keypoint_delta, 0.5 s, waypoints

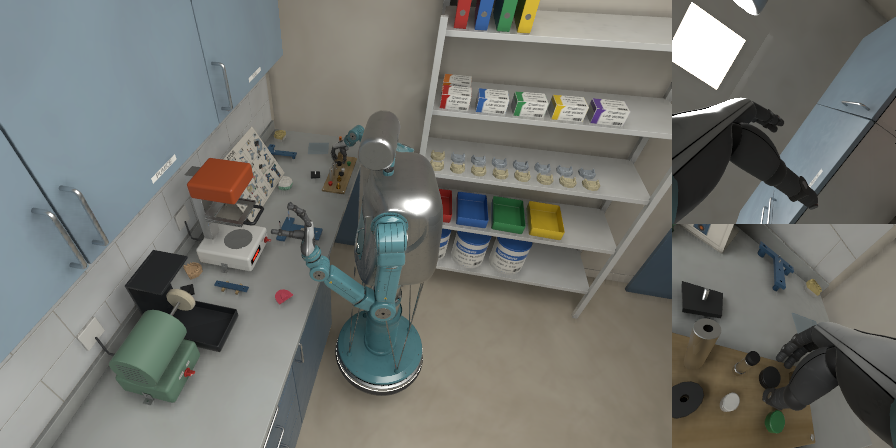R 6 1238 1850, 0 100 0, -75 0 66, 43, tips 15 18 125, 24 76 125, 6 76 125. L -175 838 924, -85 -52 8, -53 84 -7, 96, tips 15 12 123, 21 -106 124, 4 -106 125. Base. Camera 2183, -1 68 73, 100 1 0

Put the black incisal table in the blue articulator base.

R500518500496500503503500497t500503500i500497500m500498500 L500500500 B500500500
